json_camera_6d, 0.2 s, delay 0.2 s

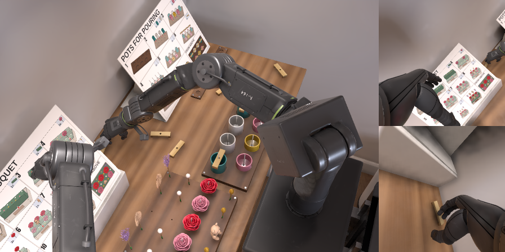R -250 44 1408, -6 37 93, -97 21 -14, 32, tips 13 17 104, 20 62 105, 5 62 105, -8 34 56, -18 33 50. L -273 115 899, 4 59 80, 83 43 -36, 81, tips 13 10 103, 18 -89 104, 3 -90 105, -11 -90 102, -24 -88 86. Base. Camera 1993, -4 -59 -81
{"right": {"position": [-0.250, 0.044, 1.408], "rotation": [0.246, 0.907, -0.342, -0.967, 0.208, -0.145], "gripper": 0.032, "thumb": [0.013, 0.017, 0.104], "index": [0.020, 0.062, 0.105], "middle": [0.005, 0.062, 0.105], "ring": [-0.008, 0.034, 0.056], "little": [-0.018, 0.033, 0.050]}, "left": {"position": [-0.273, 0.115, 0.899], "rotation": [0.559, -0.680, 0.474, 0.828, 0.431, -0.358], "gripper": 0.081, "thumb": [0.013, 0.010, 0.103], "index": [0.018, -0.089, 0.104], "middle": [0.003, -0.090, 0.105], "ring": [-0.011, -0.090, 0.102], "little": [-0.024, -0.088, 0.086]}, "base": [0.000, 0.000, 0.000]}

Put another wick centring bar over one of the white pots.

{"right": {"position": [-0.286, 0.051, 1.410], "rotation": [-0.098, 0.917, -0.386, -0.995, -0.099, 0.017], "gripper": 0.032, "thumb": [0.013, 0.017, 0.104], "index": [0.020, 0.062, 0.105], "middle": [0.005, 0.061, 0.105], "ring": [-0.008, 0.034, 0.056], "little": [-0.018, 0.033, 0.050]}, "left": {"position": [-0.273, 0.115, 0.899], "rotation": [0.559, -0.680, 0.474, 0.828, 0.432, -0.358], "gripper": 0.081, "thumb": [0.013, 0.010, 0.103], "index": [0.018, -0.089, 0.104], "middle": [0.003, -0.090, 0.105], "ring": [-0.011, -0.090, 0.102], "little": [-0.024, -0.088, 0.086]}, "base": [0.000, 0.000, 0.000]}
